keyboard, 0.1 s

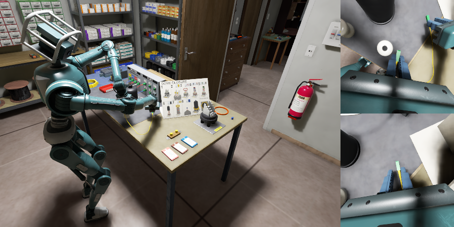R -118 849 1328, -7 82 57, 100 2 8, 20. L -287 759 1242, 15 94 30, 90 0 -44, 8. Base. Camera 884, 2 55 84, 100 -3 0

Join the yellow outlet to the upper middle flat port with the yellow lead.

R> a1 f4 w3 L> x8
